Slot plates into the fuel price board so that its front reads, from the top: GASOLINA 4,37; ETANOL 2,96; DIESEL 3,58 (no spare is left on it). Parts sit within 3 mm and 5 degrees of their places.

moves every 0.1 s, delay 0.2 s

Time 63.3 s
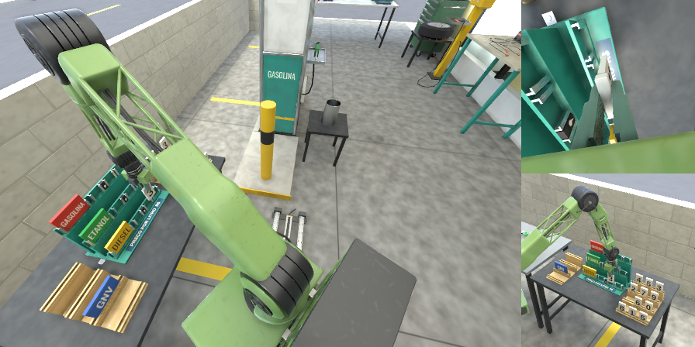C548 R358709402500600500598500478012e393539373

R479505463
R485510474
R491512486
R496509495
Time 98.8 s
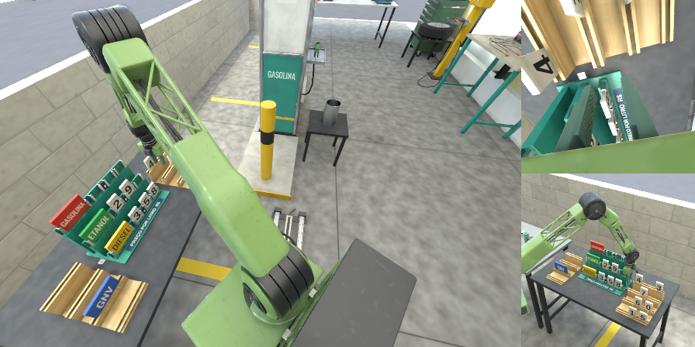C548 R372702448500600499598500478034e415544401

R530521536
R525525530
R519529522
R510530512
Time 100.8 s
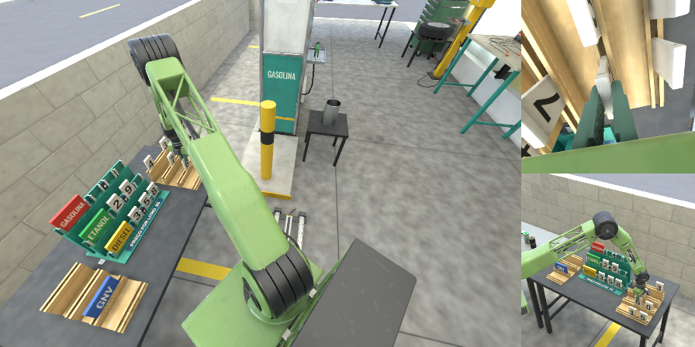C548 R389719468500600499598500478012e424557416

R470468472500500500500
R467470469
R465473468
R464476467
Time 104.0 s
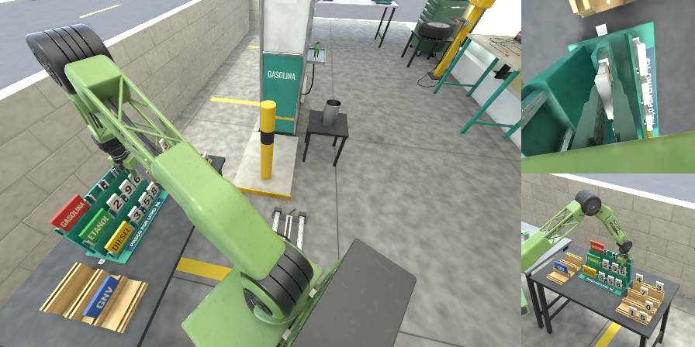C548 R340704424500600500598500479012e393547381

R500499500500500500522
hold
R500500500
hold
hold
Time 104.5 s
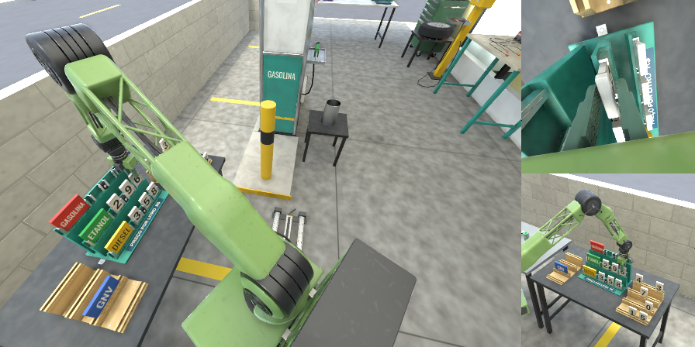C548 R340704424500600500598500479034e393547381

hold
hold
hold
hold
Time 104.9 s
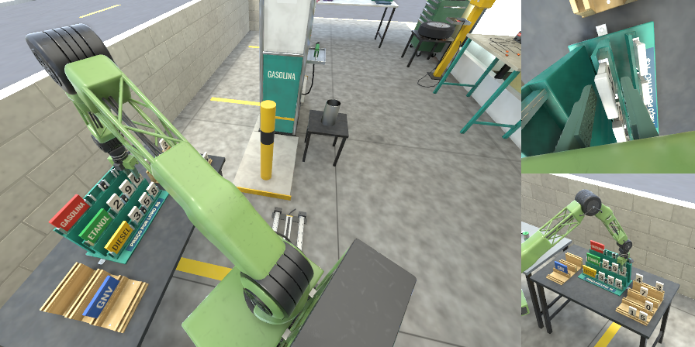C548 R340704424500600500598500479034e393547381

R500486500
R501473502
R506473513
R510485528
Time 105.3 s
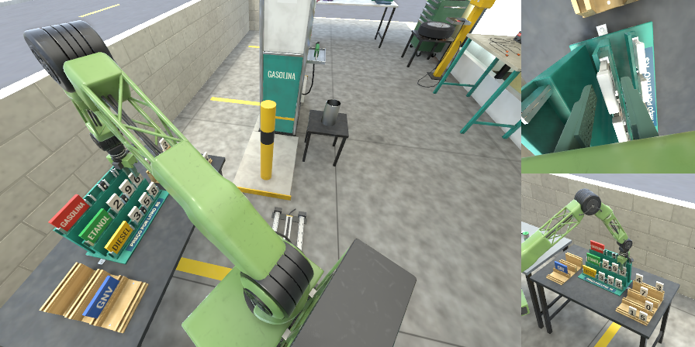C548 R340698424500600500598500479034e395543380

R513496541
R513502547500501500500
R509510550
R504517548
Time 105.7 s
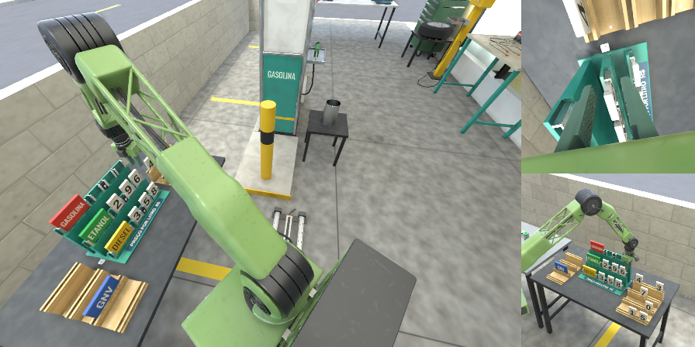C548 R346694441500600500598500478034e402544389

R496522537
R490526524
R491529511
R496528503
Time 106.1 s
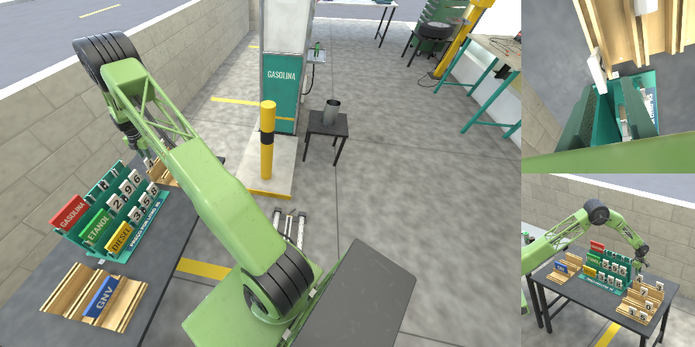C548 R345703457500600499598500478034e401558399

R499516500
R500505499
hold
hold
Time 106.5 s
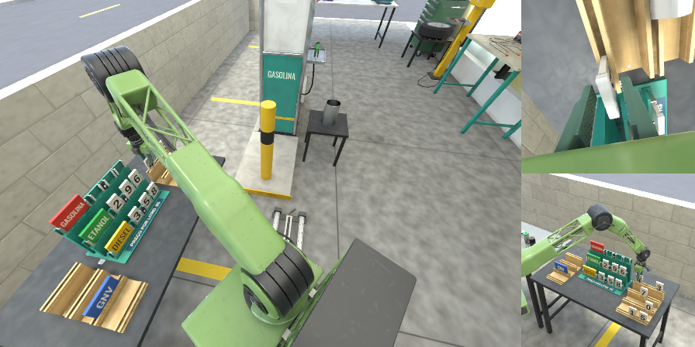C548 R344711458500600500598500478034e399564401

hold
R500500500500500500473
hold
hold
hold
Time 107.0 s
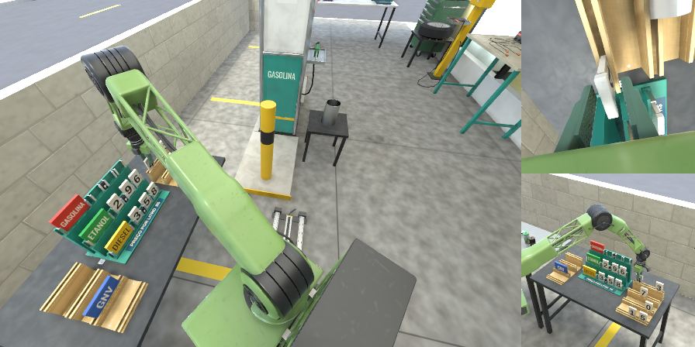C548 R344711458500600500598500478027e399564401

hold
hold
R500497500
R500485500
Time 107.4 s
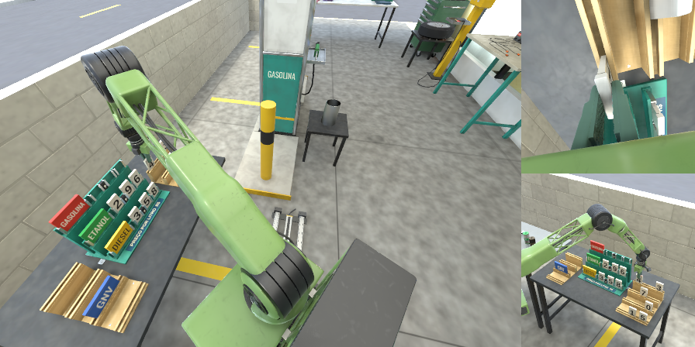C548 R344711458500600500598500478012e399564401

R499471498
R498460491
R496455484
R494456476
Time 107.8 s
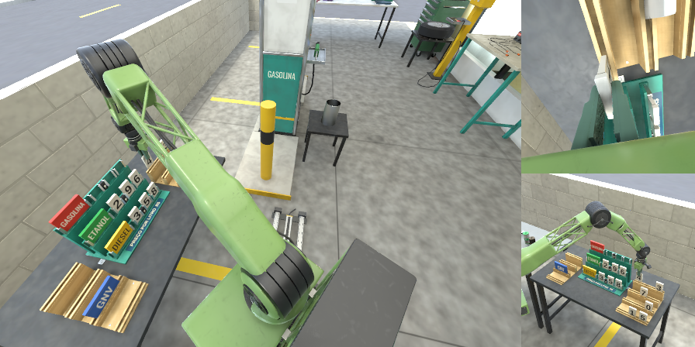C548 R343700456500600500598500478012e401556397

R493459470
R491464464
R490467461
R489470459
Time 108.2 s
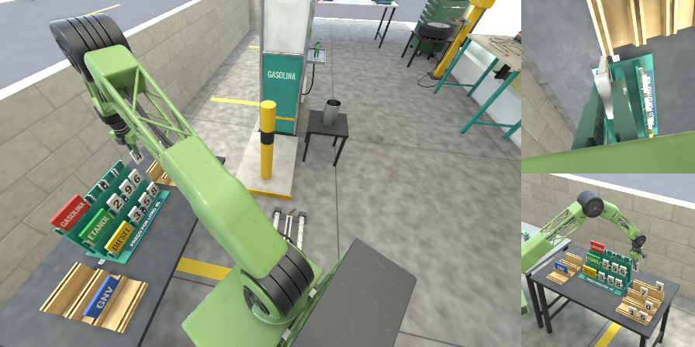C548 R340682443500600500598500478012e403540386

R488472458
R487476456
R487479455
R485481454
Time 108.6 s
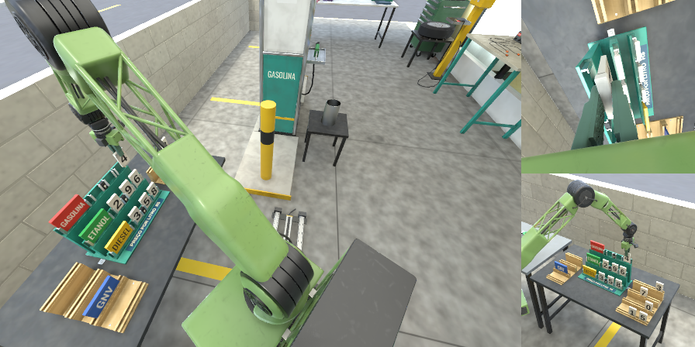C548 R335670425500600500598500478012e402528372

R485484453
R483488453
R481493454
R478503459
